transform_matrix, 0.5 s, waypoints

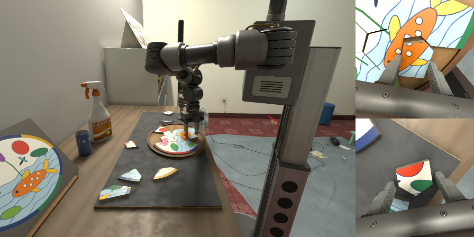R 487 -338 40, 0 0 -100, -49 -87 0, 75. L 354 29 51, 0 0 -100, -72 -70 0, 50. Camera 153 883 449, 29 -89 -34, -95 -32 2
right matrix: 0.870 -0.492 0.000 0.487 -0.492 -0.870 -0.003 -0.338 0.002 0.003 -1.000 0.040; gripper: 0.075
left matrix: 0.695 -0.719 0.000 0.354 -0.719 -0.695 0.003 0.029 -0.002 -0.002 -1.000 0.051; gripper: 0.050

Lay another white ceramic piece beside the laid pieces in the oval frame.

right matrix: 0.866 -0.500 0.000 0.487 -0.500 -0.866 0.003 -0.338 -0.001 -0.002 -1.000 0.033; gripper: 0.059
left matrix: 0.695 -0.719 0.001 0.359 -0.719 -0.695 0.002 0.027 -0.001 -0.003 -1.000 0.045; gripper: 0.065
